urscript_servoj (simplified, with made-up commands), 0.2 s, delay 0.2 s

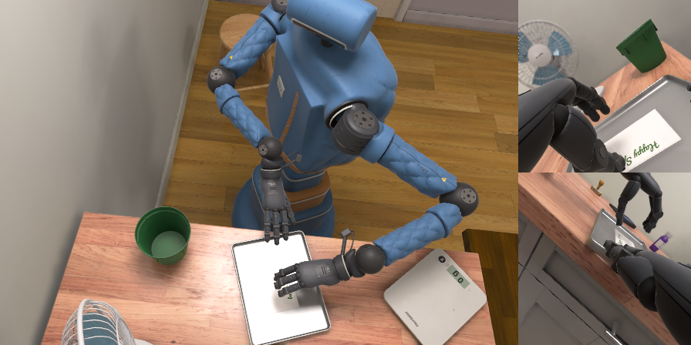R joints 69 -19 -94 89 -144 52 -138, 263 320 1006, 6 22 -97, 23 95 23, 28, tips 58 103 74, 33 143 97, 6 153 101, -22 144 97. L joints 104 134 -108 125 107 -25 -33, 308 536 1089, 46 -5 -89, -88 9 -46, 60, tips 17 -8 124, 27 -85 125, 6 -85 125, -16 -85 121. Torso joints 443. Camera 543 742 2161, -21 -44 -87, -94 32 7
right: servoj([1.2014, -0.3234, -1.6419, 1.5569, -2.5084, 0.9064, -2.4111])
right: rq_move(180)
right: set_thumb([0.058, 0.103, 0.074])
right: set_index([0.033, 0.143, 0.097])
right: set_middle([0.006, 0.153, 0.101])
right: set_ring([-0.022, 0.144, 0.097])
left: servoj([1.8087, 2.3471, -1.8853, 2.1851, 1.8751, -0.4387, -0.5798])
left: rq_move(96)
left: set_thumb([0.017, -0.008, 0.124])
left: set_index([0.027, -0.085, 0.125])
left: set_middle([0.006, -0.085, 0.125])
left: set_ring([-0.016, -0.085, 0.121])
set_torso([0.443])

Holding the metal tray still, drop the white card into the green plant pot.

right: servoj([1.1864, -0.3219, -1.6581, 1.5422, -2.5227, 0.8881, -2.4101])
right: rq_move(178)
right: set_thumb([0.058, 0.104, 0.075])
left: servoj([1.8093, 2.3468, -1.8861, 2.1840, 1.8757, -0.4389, -0.5802])
left: set_thumb([0.016, -0.008, 0.124])
